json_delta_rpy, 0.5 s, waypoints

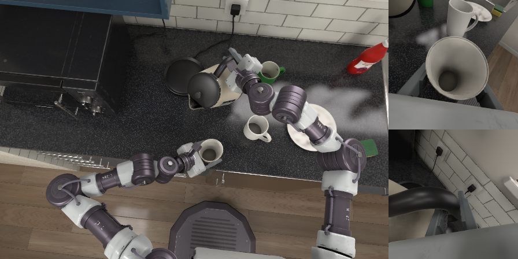R 742 82 270, 83 43 -37, 55 -46 70, 23. L 451 89 60, 45 -70 -55, -84 -55 0, 74. Camera 262 146 1045, 26 2 -97, 11 -99 0

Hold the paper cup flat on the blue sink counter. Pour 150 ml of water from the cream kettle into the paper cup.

{"right": {"position": {"x": -39.6, "y": -25.2, "z": 8.5}, "rotation": {"roll": -4.0, "pitch": -3.1, "yaw": 20.7}, "grip": 0.00}, "left": {"position": {"x": -0.7, "y": -0.1, "z": 0.2}, "grip": 0.70}}
